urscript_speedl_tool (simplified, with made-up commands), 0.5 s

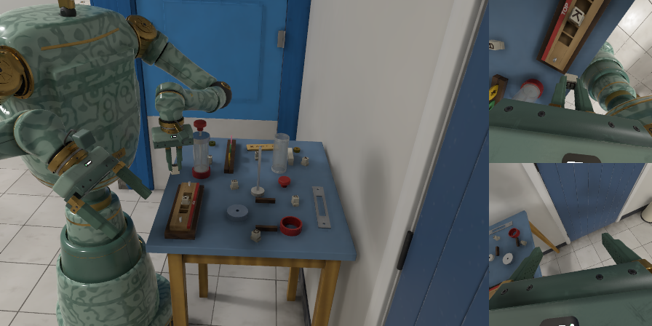R -197 450 584, 75 63 -20, -26 0 -96, 110. L -187 615 1020, 1 100 -1, -96 0 -28, 16. Base. Camera 717, 2 51 86, 100 -3 0

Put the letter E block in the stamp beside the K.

right: speedl(in_tool([0.000, 0.000, 0.000, 0.00, 0.00, 0.00]), a=5)
right: rq_move(0)
left: speedl(in_tool([0.000, 0.000, 0.000, 0.00, 0.00, 0.00]), a=5)
left: rq_move(255)
set_base([0.104, -0.024, -0.149])
